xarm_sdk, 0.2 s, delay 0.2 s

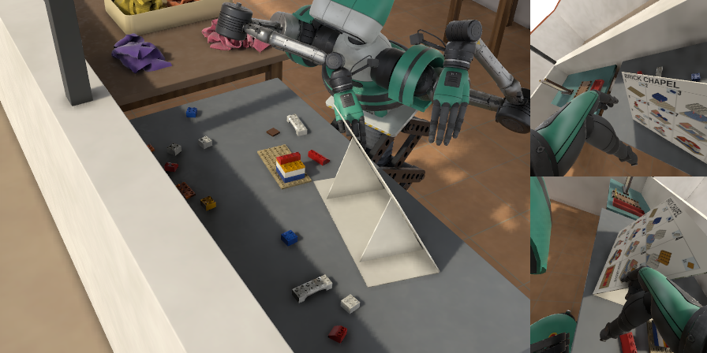R 287 143 123, -20 12 -97, 63 78 -4, 70, tips 15 -11 123, 15 104 124, 6 43 74, -10 41 66, -21 39 60. L 390 423 337, 0 0 -100, -91 -42 0, 96, tips 15 12 123, 21 -106 124, 4 -106 125, -13 -107 122, -28 -104 102. Base. Camera 1584 971 1189, -57 -53 -63, -68 73 0
right.set_servo_cartesian([287.3, 143.0, 123.1, -177.8, -13.4, 140.7])
right.set_gripper_position(620)
right.move_thumb(14.9, -11.2, 123.3)
right.move_index(15.2, 104.2, 124.2)
right.move_middle(6.3, 43.4, 74.0)
right.move_ring(-9.7, 40.7, 66.0)
right.move_little(-21.4, 39.1, 60.0)
left.set_servo_cartesian([389.7, 423.0, 337.5, -180.0, 0.0, -65.1])
left.set_gripper_position(850)
left.move_thumb(15.1, 12.0, 123.1)
left.move_index(21.1, -105.7, 124.2)
left.move_middle(4.0, -106.2, 125.3)
left.move_ring(-12.5, -106.9, 121.5)
left.move_little(-28.1, -104.4, 102.2)
base.move(0.0, 0.0, 0.0)

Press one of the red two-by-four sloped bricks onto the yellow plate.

right.set_servo_cartesian([322.8, 130.3, 121.7, -177.7, -13.4, 140.6])
right.set_gripper_position(617)
right.move_thumb(14.9, -11.2, 123.7)
right.move_index(15.0, 104.3, 124.0)
right.move_middle(6.3, 43.9, 74.6)
right.move_ring(-9.8, 40.4, 65.2)
right.move_little(-21.2, 39.0, 60.2)
left.set_servo_cartesian([390.3, 422.7, 337.2, -180.0, 0.1, -65.1])
base.move(0.0, -0.1, 0.0)
